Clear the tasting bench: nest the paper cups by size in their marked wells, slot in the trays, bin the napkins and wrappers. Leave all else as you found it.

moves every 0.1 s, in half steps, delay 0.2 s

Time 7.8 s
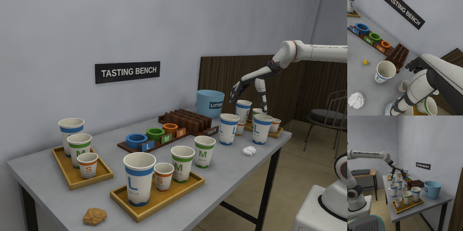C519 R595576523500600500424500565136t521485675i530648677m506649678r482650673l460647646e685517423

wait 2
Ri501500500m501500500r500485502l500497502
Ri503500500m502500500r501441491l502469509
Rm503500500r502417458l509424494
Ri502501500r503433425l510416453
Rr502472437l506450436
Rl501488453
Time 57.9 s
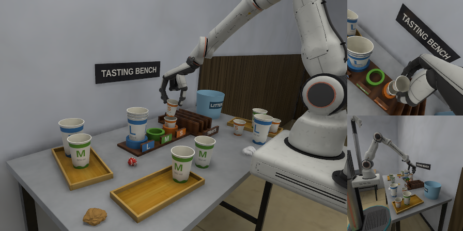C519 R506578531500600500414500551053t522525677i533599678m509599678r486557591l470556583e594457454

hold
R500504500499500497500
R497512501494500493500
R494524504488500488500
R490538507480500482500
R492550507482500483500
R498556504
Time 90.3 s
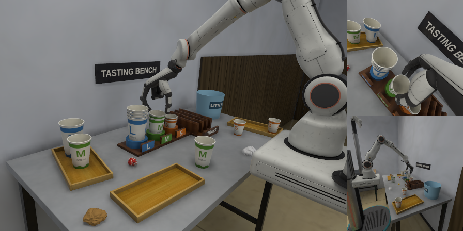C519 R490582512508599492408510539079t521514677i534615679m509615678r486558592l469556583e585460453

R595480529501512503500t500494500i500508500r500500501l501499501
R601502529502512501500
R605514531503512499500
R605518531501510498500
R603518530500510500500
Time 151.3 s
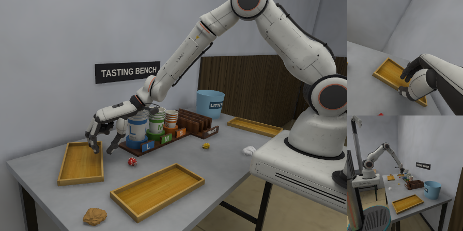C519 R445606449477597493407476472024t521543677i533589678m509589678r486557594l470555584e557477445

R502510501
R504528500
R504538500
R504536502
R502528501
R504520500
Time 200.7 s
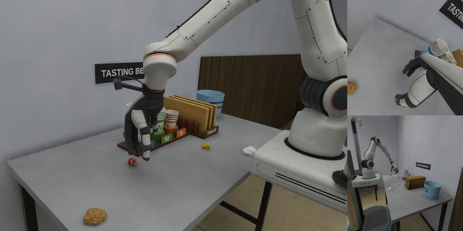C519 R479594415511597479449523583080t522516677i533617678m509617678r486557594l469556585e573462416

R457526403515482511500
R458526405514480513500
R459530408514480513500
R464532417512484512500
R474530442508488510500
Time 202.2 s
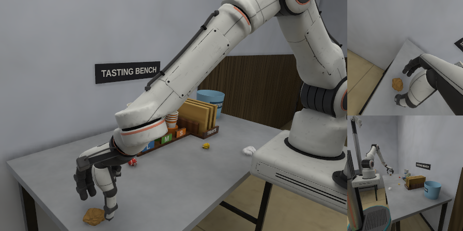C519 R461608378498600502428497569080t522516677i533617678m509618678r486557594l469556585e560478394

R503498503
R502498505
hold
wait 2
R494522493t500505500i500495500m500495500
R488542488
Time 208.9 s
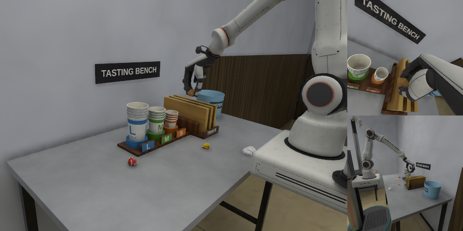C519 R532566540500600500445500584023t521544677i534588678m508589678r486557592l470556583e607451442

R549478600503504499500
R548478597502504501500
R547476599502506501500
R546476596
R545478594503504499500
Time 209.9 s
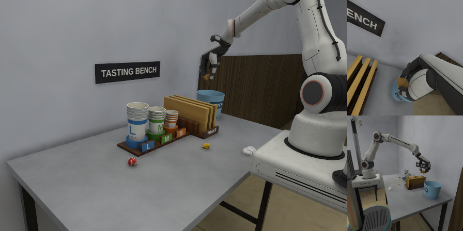C519 R556554595500600499451501587023t521544677i534588678m508589678r486557592l470556583e605464473

R540526585504506500500
R535558571504506500500
R521588545
R510592520503504499500
R503560503
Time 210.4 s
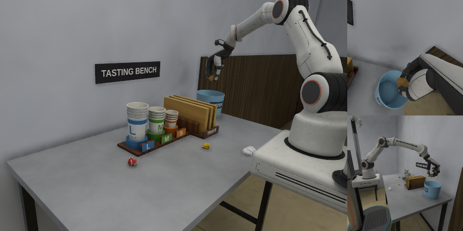C519 R566565616500600499454501589023t521544677i534588678m508589678r486557592l470556583e606479490

R499518497
hold
R498498495502500501500
hold
hold
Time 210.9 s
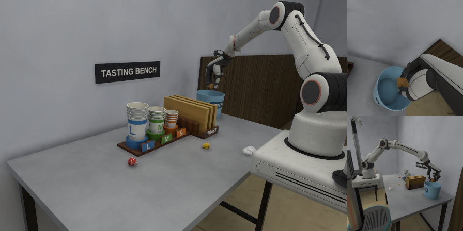C519 R567573617500600500456500590023t521544677i534588678m508589678r486557592l470556583e606481492

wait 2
R500496496
R498496495
hold
R500498496
hold
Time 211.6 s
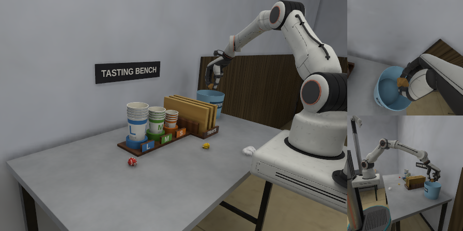C519 R566573617500600500456500590023t521544677i534588678m508589678r486557592l470556583e606480492

hold
R501542498500502500500
R499582497500504500500
R500584496
R502548496
R502520496
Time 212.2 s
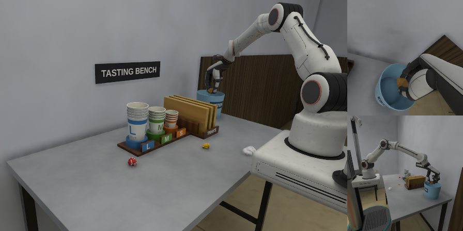C519 R566584616500600499457501590023t521544677i534588678m508589678r486557592l470556583e605484495

hold
hold
hold
R501502498t500498500i500502501m501502501
R501504498t500487500i500513501m501513501r500500501
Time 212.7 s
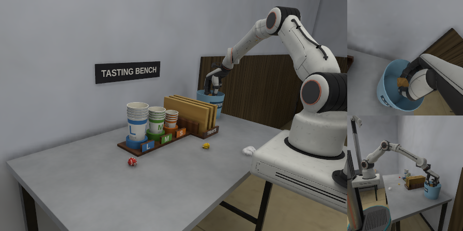C519 R566589616500600500457500590023t521544677i534588678m509589678r486557592l470556583e605485495

R501498498t500476500i500523500m500523500l501500501
R499486497t500475500i500523500m500523500r500500501
R500472496i500516499m500516499r500500501
R500458496500498500500
R503434493500492500500
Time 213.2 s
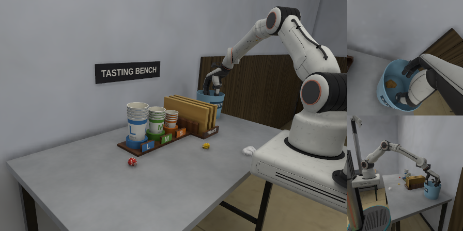C519 R566587616500600500457500590077t521516677i534615678m509615678r486557593l470555584e605484495

R507416485500486500500i500501500
R519418460499480502500
R531442433499476502500
R542474414498474504500
R544504406497474503500
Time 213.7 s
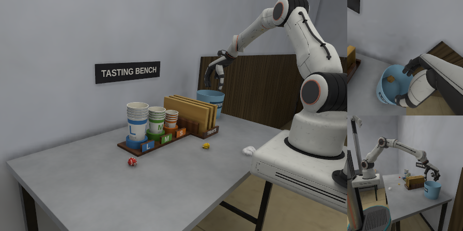C519 R571569606499600501443499582082t521514677i534618678m509618678r486557594l470555584e609474486

R546524405497474503500
R546528406497474503500
R546530405495474502500
R545530404495474502500
R542532405495474502500
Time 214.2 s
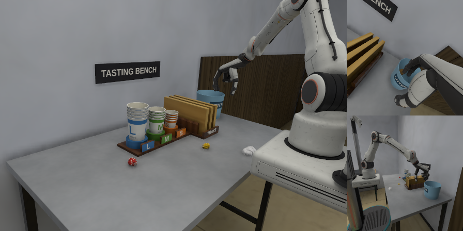C519 R582574584498600501427498568082t521514677i534618678m509618678r486557594l470555584e616463474

R539532406495474502500
R534532403495472502500
R530532402495474502500
R525532399494474499500
R518532398494474499500
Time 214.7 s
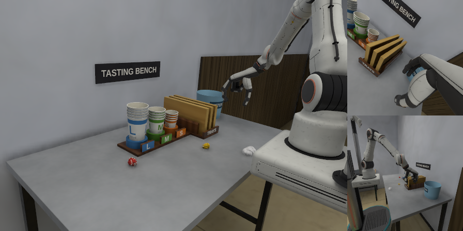C519 R592583559496600499412497548082t521514677i534618678m509618678r486557594l470555584e622458466

R510532397495474502500
R505532399495474502500
R501532397494474499500
R500532396494474499500
R499532398496474500500
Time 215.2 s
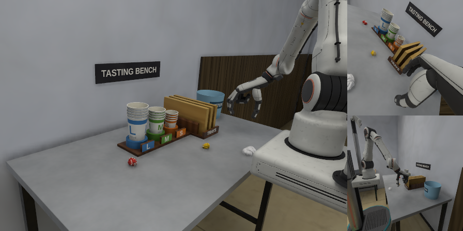C519 R595592529497600496403498524082t521514677i534618678m509618678r486557594l470555584e623455459

R500532396495472502500
R499532398495474502500
R499534398496474500500
R498536400496474500500
R497536411496476500500
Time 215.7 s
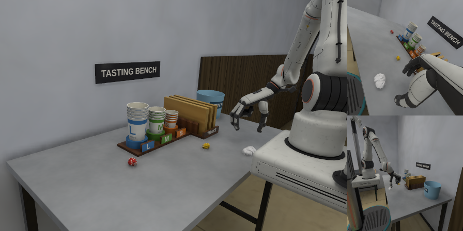C519 R595601504497600494400497502082t521514677i534618678m509618678r486557594l470555584e623454455

R498534437496484500500
R498528466496492498500
R500516487
hold
hold
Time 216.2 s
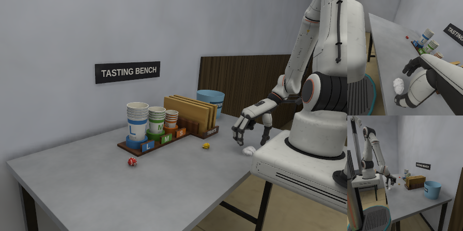C519 R595608490499600492401498489082t521514677i534618678m509618678r486557594l470555584e623455457

hold
hold
hold
R499502502
hold
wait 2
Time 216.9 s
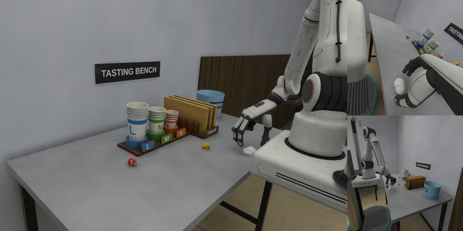C519 R595609490499600491401498489082t521514677i534618678m509618678r486557594l470555584e623455458

R497522492t500505499i500496500m500496500
R494544484t500509499r500500499l500500499
R494544489t500501500i500498500m500499500r500501500l500500501
R500530496t500505500i500497500m500497500l501500500
R502514501t500499500i500499500m500499500r500500501l500500501
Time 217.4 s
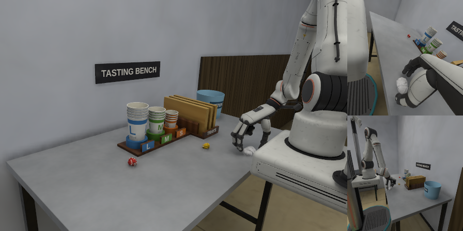C519 R594616488499600491401498489073t521520676i534615678m509615678r486557593l470555584e623458465

R500504500t500499500
Ri500501500
Rl501500500
Rt500502500i500497500m500497500
Rt500508500i500491500m500492500
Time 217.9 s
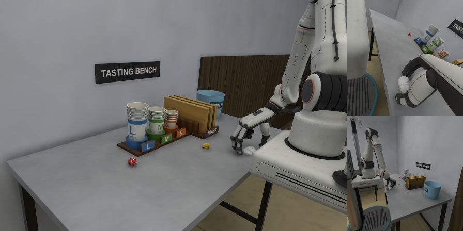C519 R594618489499600491401498489072t521520676i534614678m509614678r486557594l470555585e623459467

Rt500511500i500488500m500488500
Rt500511500i500488500m500488500
Rt500510500i500488500m500488500
Rt500510500i500488500m500488500
Rt500511500i500495500m500495500
Rt500512500i500496500m500495500
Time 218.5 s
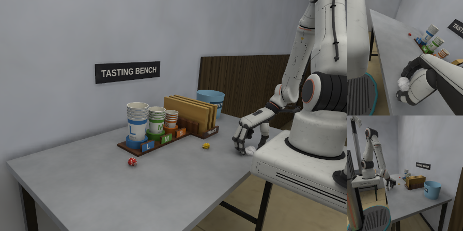C519 R594618489499600491401498489044t521530677i534595678m509596678r486557594l470555585e623459466

Rt500503499m500498499r500500499l500500499
Rt500503499i499495500m500495500r500500496l500500497
Rt500503499i499495500m500495500l501500496
Rr500500496l501501496
R501500498i500498499r500501496l500501497
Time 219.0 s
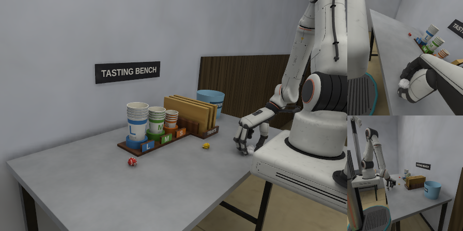C519 R594618489499600491401498489029t521538676i533588678m509589678r486557592l470556583e623459467

R501488498t500503499i500498499m499497499l500501497
R501472498t500503500r500501498
R500448500
R500432500
R500442500m500498500
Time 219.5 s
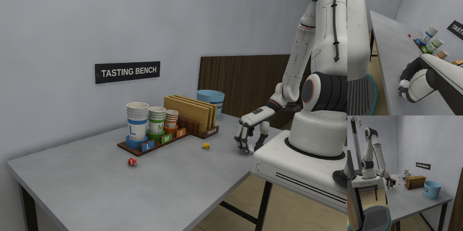C519 R594614488498600491401497489022t521542676i533584677m508586677r486558587l470557578e623456460

R500462500l500500501
R500482500t500500499r500500501
Ri500499501r500500502l501499502
Rt499500500r500500502l501499502
Rr500500502l501499502
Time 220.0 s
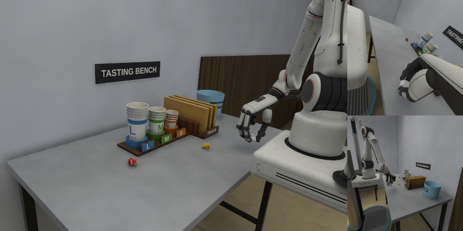C519 R594602489499600492401498489021t522542676i533584677m508585678r486558587l469557579e622452450

R499498502t500500501r500500502l500500502
R496494514499504502500t500501500
R494488532500508500500r500500501
R488480559502514501500t500502500r500500501
R484472583503520499500l501500501
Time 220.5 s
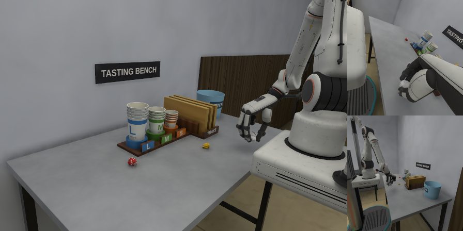C519 R593602490498600491400497491022t521541677i533583678m508585678r486558591l470556582e622452450

R481468593503524499500
R480466596503524499500i501499500m500498500
R480466595503524499500
R480466596504526500500t500502500
R480466596504526500500i500499500r499500501
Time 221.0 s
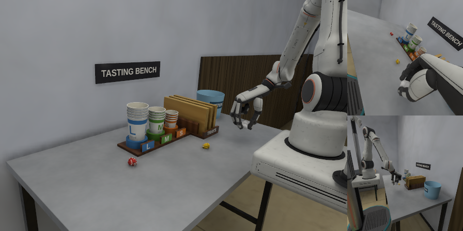C519 R588594514498600492401499511020t521541677i534583678m508584678r486558591l470556583e620453454

R480466595504524500500m500498500
R480466596504524500500i500498500
R481466599504526500500t500502500
R480466596504526500500t500503499m500498499
R480466596507526499500i500499499
